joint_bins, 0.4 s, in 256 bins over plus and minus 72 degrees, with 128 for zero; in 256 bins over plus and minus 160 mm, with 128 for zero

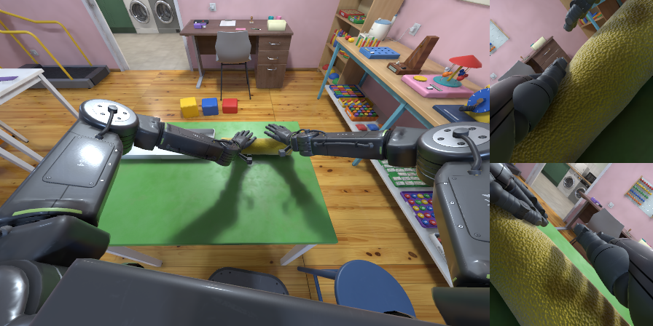R joints 92 25 -124 83 17 -18 97, 641 -41 42, 24 22 -95, 83 47 32, 25, tips 47 87 63, 23 120 82, 4 129 85, -15 123 81, -33 103 71. L joints 89 28 -125 94 11 -44 112, 613 82 14, 30 -12 -95, -94 15 -32, 23, tips 47 -89 59, 22 -119 83, 4 -128 86, -15 -122 81, -34 -104 71. Torso joints 642. Base. Head 8 52. Camera 127 11 546, 61 9 -78, 15 -99 0

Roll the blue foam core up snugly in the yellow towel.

128 135 127 127 124 145 124 78 127 128 128 128 128 128 128 128 128 128 128 128 128 128 128 122 116 130 90 142 152 115 78 128 129 130 129 127 128 128 128 128 128 128 128 128 128 128 129 128 128 128 128 128
